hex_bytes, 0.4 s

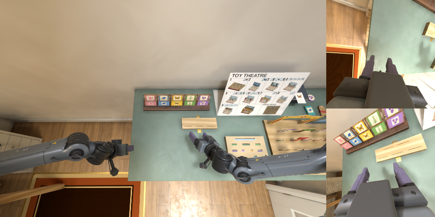R 185 757 141, -24 73 64, 95 31 0, 72. L -181 754 74, 30 94 17, 95 -31 0, 36. Base. Head 0 69. Camera 891, 0 93 36, 100 0 0

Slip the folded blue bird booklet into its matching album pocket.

done
